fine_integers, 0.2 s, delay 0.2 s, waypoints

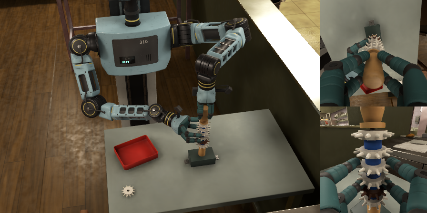R 506 211 153, 71 70 0, 70 -71 0, 41, tips 19 -29 130, 19 28 131, -19 17 130, -19 -18 131. L 508 214 265, -1 0 -100, 98 -18 -1, 11, tips 18 13 131, 19 -14 131, -19 -13 131, -19 13 131. Base. Camera 1501 -85 1200, -75 10 -66, 16 99 -3
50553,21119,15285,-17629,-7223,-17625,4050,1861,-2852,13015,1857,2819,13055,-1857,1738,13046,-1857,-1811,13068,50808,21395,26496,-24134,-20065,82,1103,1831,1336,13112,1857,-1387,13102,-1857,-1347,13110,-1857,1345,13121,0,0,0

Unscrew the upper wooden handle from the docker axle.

50477,21135,15150,-17645,-7290,-17658,2683,1865,-1294,12649,1957,240,12170,-1757,231,12378,-1757,-214,12491,50804,21395,26521,-31141,-4034,11,1108,1831,1390,13116,1857,-1327,13076,-1857,-1383,13115,-1857,1334,13125,-10,-13,0
